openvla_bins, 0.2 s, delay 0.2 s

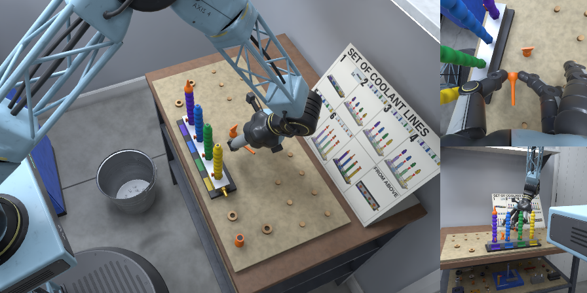R 64 -18 1055, -42 21 89, 80 -39 46, 18, tips 0 -24 176, 30 105 171, 0 18 178, -30 105 171. Base. Camera 957, 0 -56 -83

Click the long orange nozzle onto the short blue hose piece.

129 131 128 88 146 134 6 128 128 128 128 126 129 128 128 128 128 127 128 128 128 128
